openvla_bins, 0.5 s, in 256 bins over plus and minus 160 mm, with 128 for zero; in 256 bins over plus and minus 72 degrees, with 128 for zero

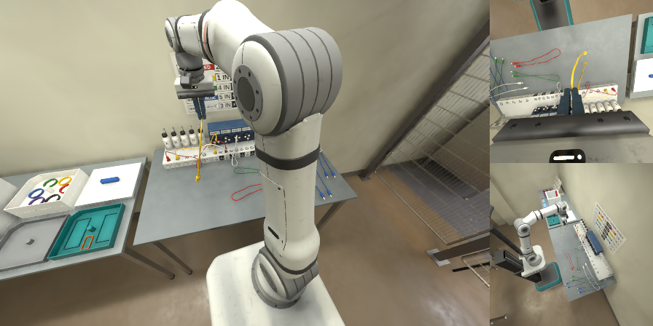R -150 -167 571, 1 68 74, -99 12 -9, 3. Base. Head -17 47. Camera 747, 0 -68 -73

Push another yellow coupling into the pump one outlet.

87 185 178 128 124 124 0 128 128 128 128 128
